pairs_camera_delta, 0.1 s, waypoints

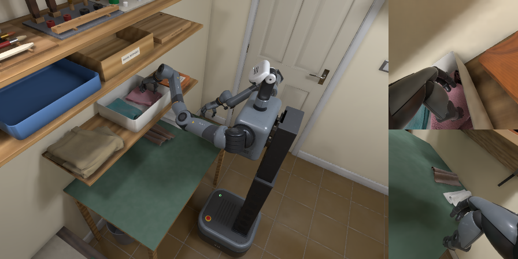R 111 -109 1904, -12 69 71, -99 -10 -7, 48, tips 17 14 124, 27 79 125, 6 79 124, -15 79 121. L -289 -254 1589, -14 68 72, 93 33 -14, 50, tips 17 -14 123, 27 -80 125, 6 -80 124, -16 -80 121. Base. Camera 1365, 7 -70 -71

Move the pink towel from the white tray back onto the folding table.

R: position x=+0 y=+0 z=-1 rotation rx=-0.1 ry=+0.1 rz=+0.1 thumb thumb_x=+0 thumb_y=+0 thumb_z=+0 index index_x=+0 index_y=+0 index_z=+0 middle middle_x=+0 middle_y=+0 middle_z=+0 ring ring_x=+0 ring_y=+0 ring_z=+0 | L: position x=+1 y=+14 z=+12 rotation rx=+0.1 ry=-0.2 rz=+0.3 grip=+1 thumb thumb_x=+0 thumb_y=+0 thumb_z=+0 index index_x=+0 index_y=+0 index_z=+0 middle middle_x=+0 middle_y=+0 middle_z=+0 ring ring_x=+0 ring_y=+0 ring_z=+0 | base forward=+0 left=+0 turn_left=+0.0
